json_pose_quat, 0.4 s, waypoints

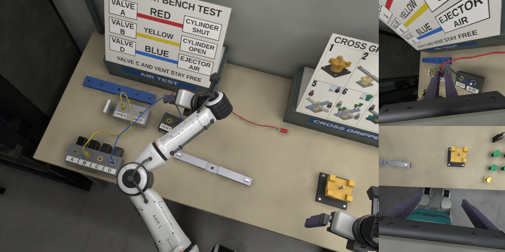R 301 -46 1118, 0 0 -100, 0 -100 0, 128. L 524 543 1033, 15 68 -72, 28 -72 -63, 15. Base. Camera 130 309 2024, 31 13 -94, 39 -92 1
{"right": {"position": [0.301, -0.046, 1.118], "rotation": [0.001, -1.000, 0.000, 0.000], "gripper": 0.128}, "left": {"position": [0.524, 0.543, 1.033], "rotation": [0.356, -0.920, -0.106, -0.122], "gripper": 0.015}, "base": [0.000, 0.000, 0.000]}

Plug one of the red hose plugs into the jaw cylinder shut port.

{"left": {"position": [0.492, 0.613, 1.003], "rotation": [0.287, -0.839, -0.396, -0.238], "gripper": 0.000}}
